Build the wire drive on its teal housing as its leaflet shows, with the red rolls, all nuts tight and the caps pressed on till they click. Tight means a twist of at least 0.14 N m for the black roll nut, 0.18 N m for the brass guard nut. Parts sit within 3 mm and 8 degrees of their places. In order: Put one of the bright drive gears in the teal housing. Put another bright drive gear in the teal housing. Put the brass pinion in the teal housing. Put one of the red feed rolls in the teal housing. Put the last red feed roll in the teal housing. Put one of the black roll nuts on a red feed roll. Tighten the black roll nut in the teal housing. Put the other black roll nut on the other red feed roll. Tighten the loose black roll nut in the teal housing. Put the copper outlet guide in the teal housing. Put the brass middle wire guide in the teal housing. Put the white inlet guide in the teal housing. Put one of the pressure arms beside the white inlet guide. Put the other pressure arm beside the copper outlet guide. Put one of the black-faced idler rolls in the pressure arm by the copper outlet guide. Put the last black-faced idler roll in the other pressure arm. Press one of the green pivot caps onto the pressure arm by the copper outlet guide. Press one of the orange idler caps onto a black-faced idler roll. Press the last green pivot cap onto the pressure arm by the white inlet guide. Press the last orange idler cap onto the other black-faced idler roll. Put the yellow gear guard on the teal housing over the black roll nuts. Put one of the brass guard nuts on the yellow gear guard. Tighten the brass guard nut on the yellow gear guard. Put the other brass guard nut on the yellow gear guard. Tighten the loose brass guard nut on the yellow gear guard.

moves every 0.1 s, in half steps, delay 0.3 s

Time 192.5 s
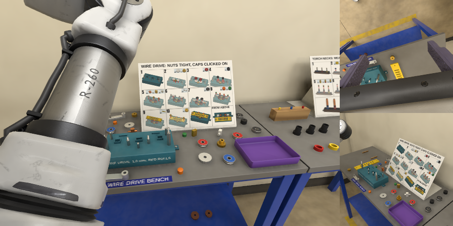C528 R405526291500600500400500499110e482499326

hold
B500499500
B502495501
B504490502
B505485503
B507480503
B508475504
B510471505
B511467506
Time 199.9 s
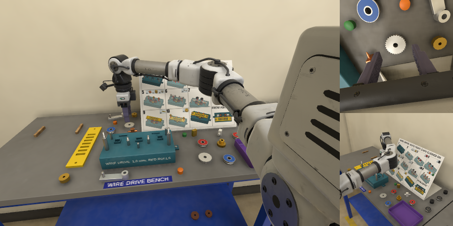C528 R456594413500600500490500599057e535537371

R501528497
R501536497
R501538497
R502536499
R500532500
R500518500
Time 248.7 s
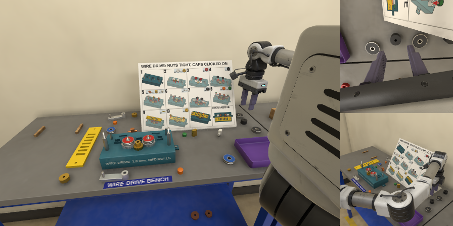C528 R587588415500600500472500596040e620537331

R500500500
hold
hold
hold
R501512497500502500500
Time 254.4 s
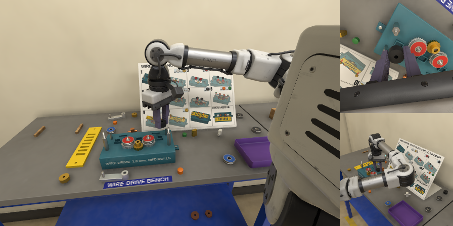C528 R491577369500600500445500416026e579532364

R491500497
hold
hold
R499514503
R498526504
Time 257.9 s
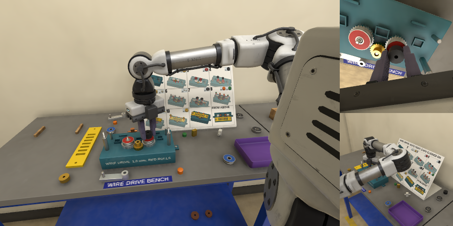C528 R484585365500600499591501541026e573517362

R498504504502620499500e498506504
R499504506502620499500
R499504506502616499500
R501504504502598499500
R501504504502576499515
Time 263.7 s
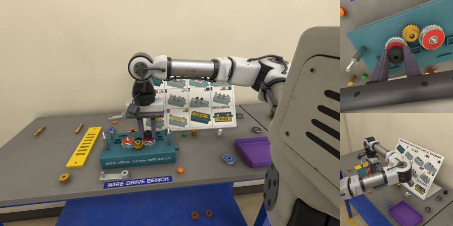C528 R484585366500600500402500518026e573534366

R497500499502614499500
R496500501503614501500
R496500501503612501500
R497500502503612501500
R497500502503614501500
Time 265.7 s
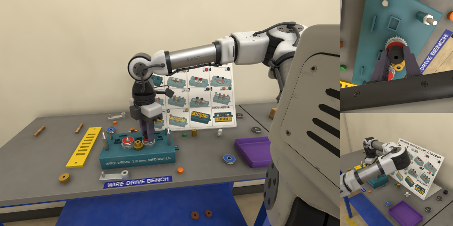C528 R483585366499600500554500416026e573514361

hold
hold
hold
R500500500499496498500
R500502500499478498500
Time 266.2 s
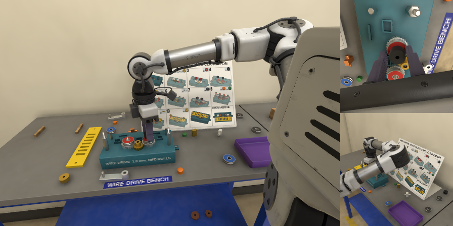C528 R483585366500600500539500408034e572512360

R500502500500452500500
R500500500500422500500
R500500500500400500500
R500500500500390500500
R500500500500388500500e505538511
R500500500499386498500
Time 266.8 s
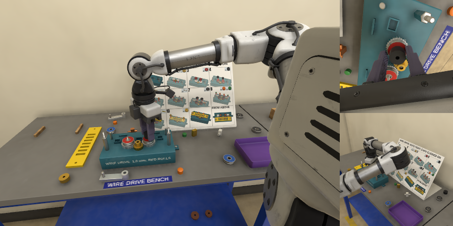C528 R483585366500600500572500431034e573516362

R499500498499386498500
R499500498500386500500
R500500500500388500500
R501500502500388500500
R500502500500386500500
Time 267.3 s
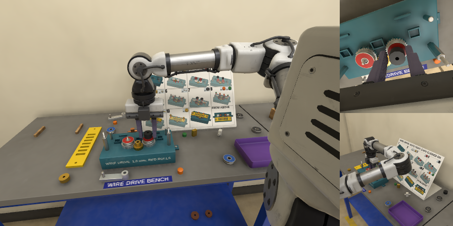C528 R483585366500600500597500524034e573524364

R500500500500386500500
R500500500500386500500
R500500500499388498500e499526506
R500500500499388498500
R500500500500386500500
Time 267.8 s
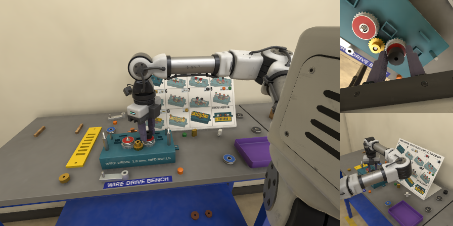C528 R483585366500600500532500595034e573530366

R500500500500386500500
R500500500500386500500
R500500500500386500500
R500500500499386498500
R499500498499388498500
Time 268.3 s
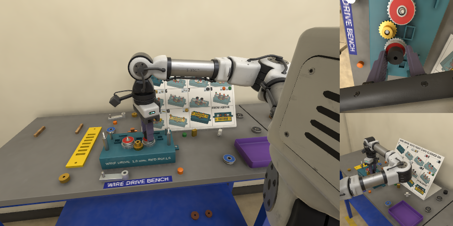C528 R483585366500600500437500578034e573536367

R499500498500388500500
R500500500500386500500
R501500502500386500500e499488498
R500500500500390500500
R500500500500410500500
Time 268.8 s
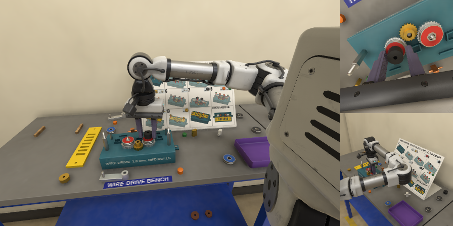C528 R483585366500600500401500488034e572540367

R500500500500434500500
R500500500500464500500
R500500500500486500500
hold
R500502500500500500466
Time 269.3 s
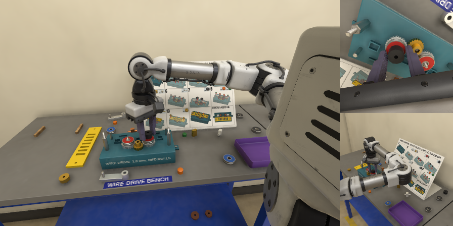C528 R483585366500600500438500421034e573539367

hold
hold
hold
hold
hold
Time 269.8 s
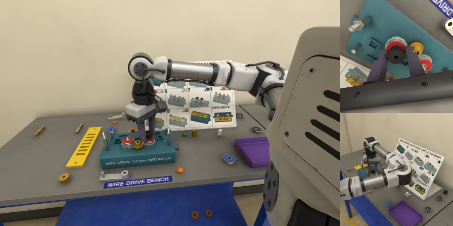C528 R483585366499600500440500420030e573539367

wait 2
R500500500500522500500
R500500500500548500500
R500500500500580500500
R500500500500600500500
R500500500500610500500
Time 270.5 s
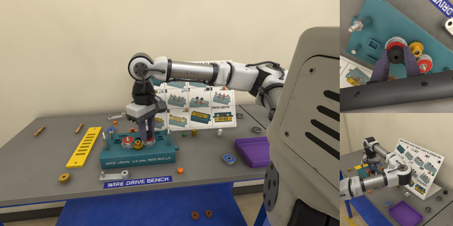C528 R483585366500600500433500426026e573539367

R500498500500612500500
R499498498500614500500
R499498498500614500500
R497498499501614502500
R497498499501614502500
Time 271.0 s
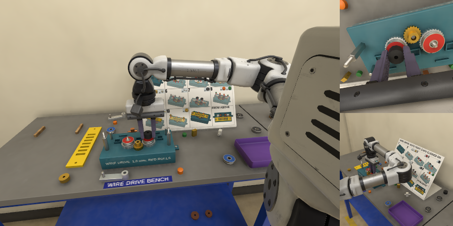C528 R484585366500600500400500507026e573533366

R497498499501614502500
R496498501501614502500
R496498501501614502500
R496498501503612501500
R497498502503612501500e497476495
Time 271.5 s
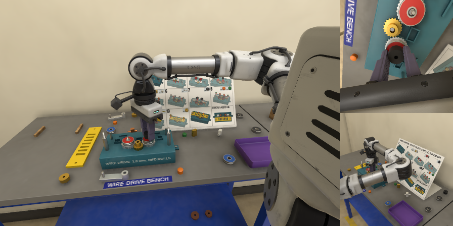C528 R484586366500600499453500588026e574527365

R495498503503614501500
R495498503503614501500
R495498503503614501500
R496498505503614501500
R496498505503614501500e495486496
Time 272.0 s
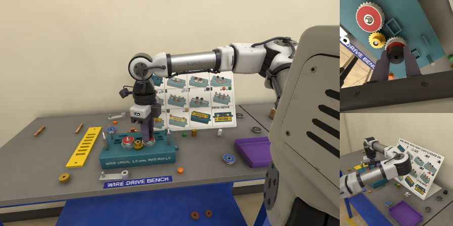C528 R484586366500600499550501587026e573521363

R496498505502614499500e497502502
R496498505502614499500
R499498506503614498500e497504502
R499498506502612499500e497506502
R499498506502612499500
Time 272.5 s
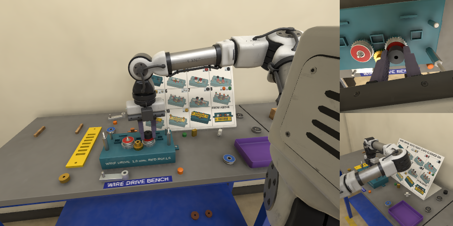C528 R483586365499600499600501504026e573517362

R499498506502610499500
R501498504502592499500e494474492
R501498504502568499515
R501498504502538499508
hold
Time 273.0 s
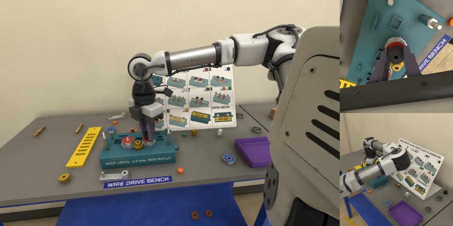C528 R483586365499600499559500419026e573514361

hold
hold
hold
R500500500500494500500
R500500500500470500500
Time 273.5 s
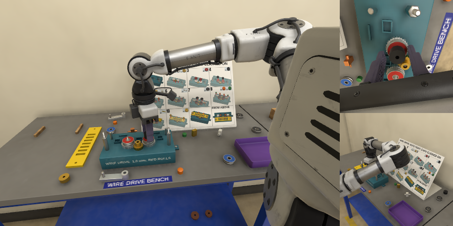C528 R483585366500600500539500408034e572512361

R500500500499440498500
R500500500499412498500
R500500500500392500500
R500500500500384500500
R500500500500382500500e502536511
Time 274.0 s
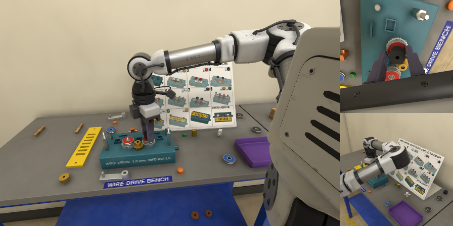C528 R483585366500600500563500423034e572515362

R499500498499382498500
R500500500500382500500
R500500500500384500500
R500500500500384500500
R500500500499382498500
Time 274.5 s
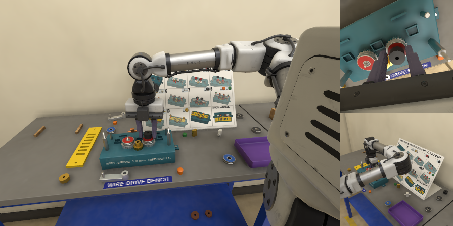C528 R483585366500600500599500514034e573524364

R500500500499382498500e496532508
R500500500500382500500
R500500500500384500500
R500500500500384500500
R500500500500382500500
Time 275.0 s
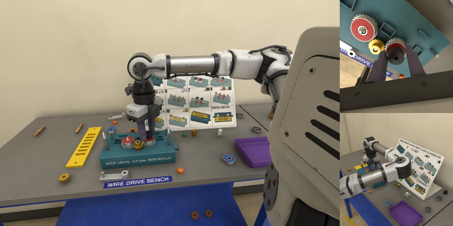C528 R483585366500600500538500593034e573531366

R500500500500382500500
R500500500499382498500
R500500500499382498500
R500502500499382498500
R499500498500384500500
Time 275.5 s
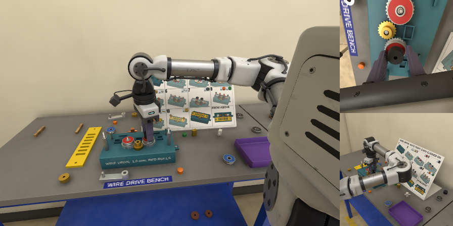C528 R483585366499600500439500579034e573536367

R500500500500386500500e497520502
R500500500500398500500
R500500500499418498500e502486499
R500500500500452500500e502468496
hold
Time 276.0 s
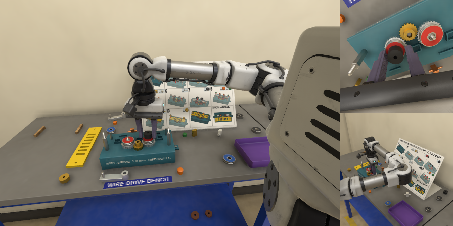C528 R483585366500600500401500489034e572541367

R500500500500498500500
R500500500500500500466
hold
hold
hold
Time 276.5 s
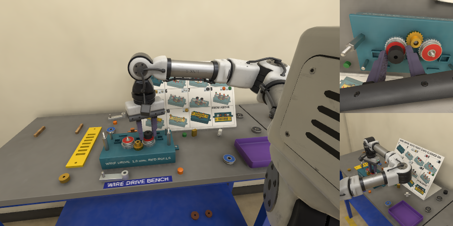C528 R483585366500600500408500461034e573536367

hold
hold
R500500500500522500500
R500500500500548500500
R499500498500578500500
R499500498500600500500
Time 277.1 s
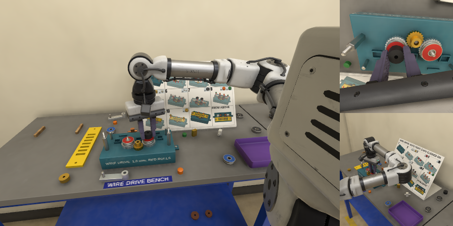C528 R483585366500600500408500461026e573536367

R497500499501610502500
R497500499501612502500
R497500499501612502500
R497500499501612502500
R497500499501614502500
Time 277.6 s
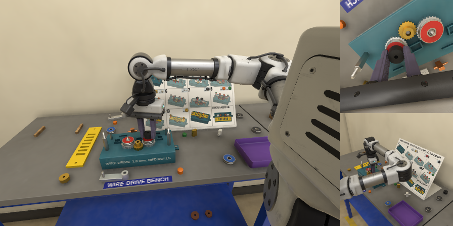C528 R484585366500600500407500538026e573531366

R496500501501614502500
R496500501503612501500e502480496
R497500502503612501500
R497500502503612501500
R495500503503614501500
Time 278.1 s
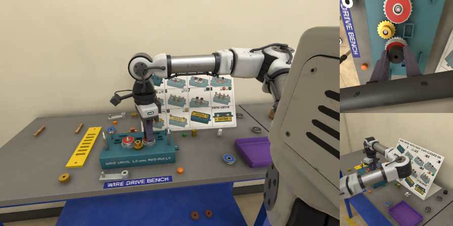C528 R484585366500600499482501598026e573526364

R495498503503614501500
R496498505503612501500
R496498505504612499500
R496498505504614499500e494492499
R499498503501616502500e498506501
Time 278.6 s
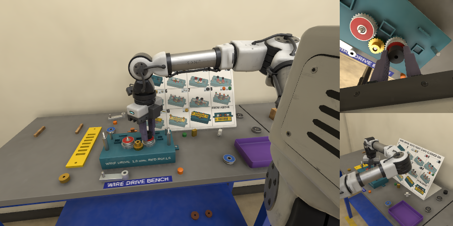C528 R484585365500600499573501569026e573519363

R499498498499612503500e502498499
R498500497500594500500e498508504
R499500498500570500500e499516506
R497500499500538500500
R498500501500514500500
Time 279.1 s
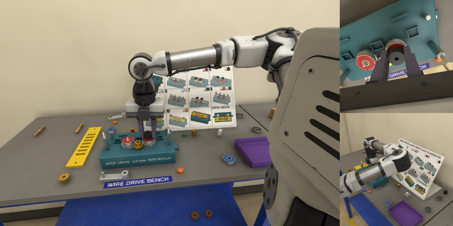C528 R484585366500600500598500480028e573517362

R498500501500506500500
hold
hold
R498500501500502500514
R498500501500502500508
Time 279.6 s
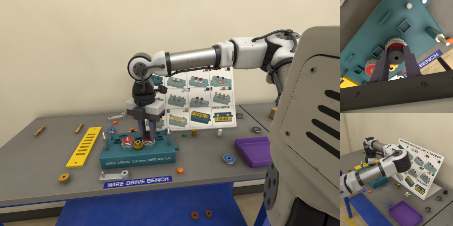C528 R484585366500600500591500458026e573519363

hold
hold
hold
hold
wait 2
R499478498
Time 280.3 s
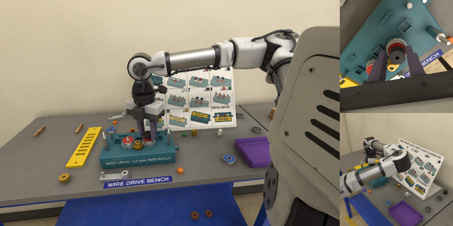C528 R483585366500600500590500457034e573519363

R503456501500502500506
R514436507498506501500
R533432516498512501500
R563454530497522502500
R588486542495530503500e580508465
R600504548493534504500e589520460
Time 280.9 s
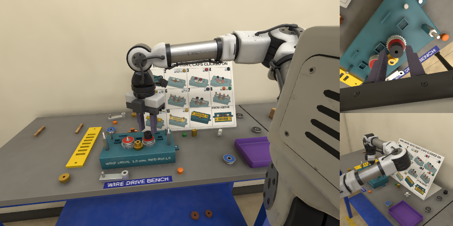C528 R485576367500600500589500454034e576514360

R601506550493536504500e582520457
R600504548495536503500e575516454
R598502549495536503500
R598504549496536505500
R598504549496534505500
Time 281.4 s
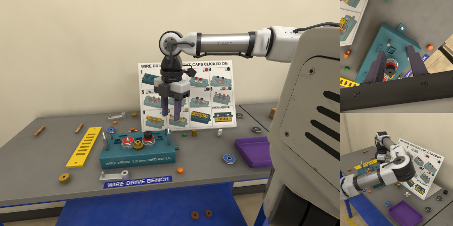C528 R508573378495600496573500432040e597517349

R600504548496534505500
R600504548496536505500
R598504549498536504500
R597502550499536506500e533518466
R598502549499534506500
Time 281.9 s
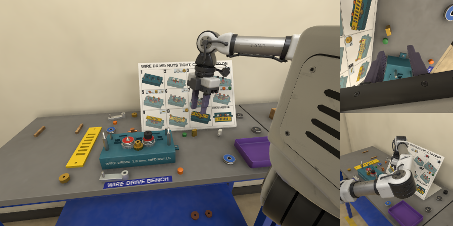C528 R534573390489599494548500413040e611520337

R600504551499536506500
R600504551499536506500
R598502552499536506500
R600502551500534507500
R598502552502534506500
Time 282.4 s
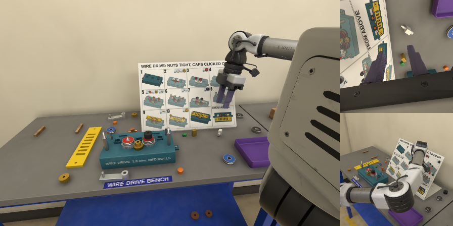C528 R559574403482598497518500402040e618524329

R597504555502534506500
R590502562502534506500
R568502579502526503500
R540500598501518502500
R510498611
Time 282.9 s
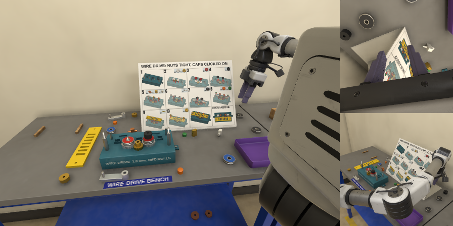C528 R584575417476597503487500401040e619527329

R490500610502502499500
R464506597
R446518577
R455550547
R477578520
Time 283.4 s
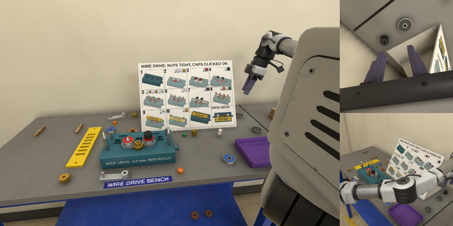C528 R591576442474596505476499403040e600530351

R496580505
R498558501
R498530501
hold
hold
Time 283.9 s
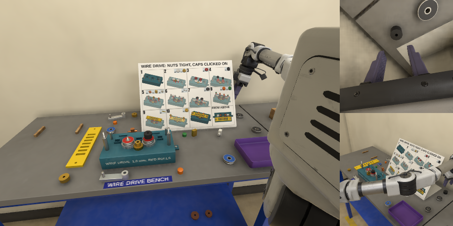C528 R584591450475597505477499403040e594538357

hold
R499512496
R502526492
R502536492
R502538496
R502538499
